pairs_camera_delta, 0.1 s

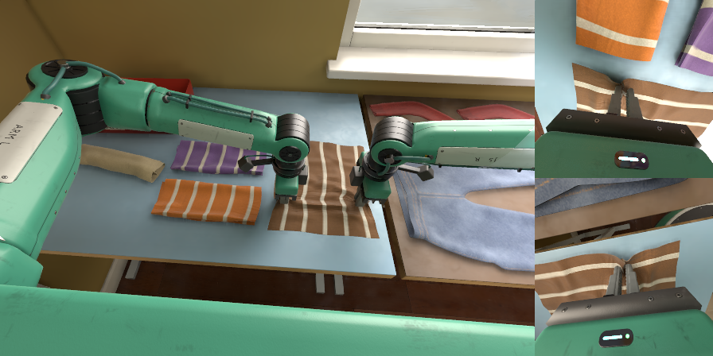R 233 54 652, 0 59 81, -8 81 -58, 9. L 43 47 657, 0 59 81, 7 -81 58, 10. Base. Head 4 54. Camera 573, 0 -59 -81

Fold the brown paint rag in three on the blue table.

R: position x=+1 y=-1 z=+5 rotation rx=+0.1 ry=-0.1 rz=-0.1 grip=-3 | L: position x=+0 y=+0 z=+6 rotation rx=-0.1 ry=-0.1 rz=+0.0 grip=-3 | base forward=+0 left=+0 turn_left=+0.0
